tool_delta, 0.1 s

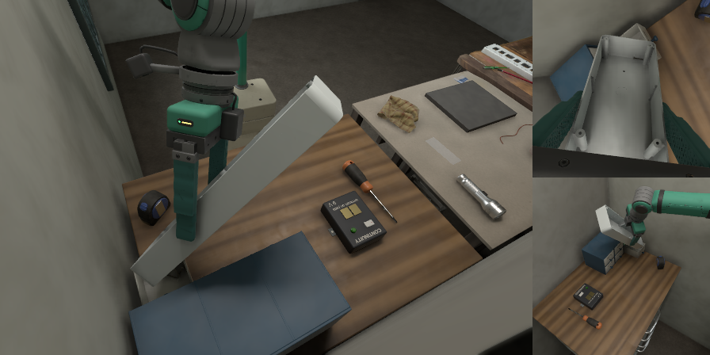R -75 390 229, -9 89 -45, 22 45 86, 102. Camera 613, 5 80 60, 100 -6 0

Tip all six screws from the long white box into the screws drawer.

R499503502514498513494
